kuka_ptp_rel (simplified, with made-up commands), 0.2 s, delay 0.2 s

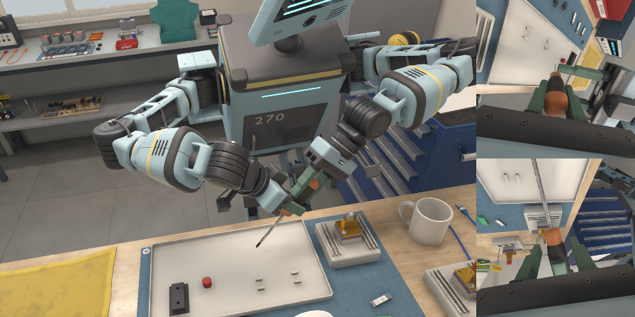R joints 121 43 -84 93 -53 74 -55, 507 -110 181, -16 64 -75, -97 -23 0, 50. L joints 138 22 -103 100 -69 37 -94, 501 -85 193, 16 -70 -70, 15 -68 71, 29. Torso joints 410. Base. Camera 1041 -293 740, -78 11 -61, 20 98 -7

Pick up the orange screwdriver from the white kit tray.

R: PTP_REL {A1 1.38, A2 0.77, A3 1.20, A4 -2.29, A5 1.29, A6 3.52, A7 -0.93}
L: GRIP(0.7)
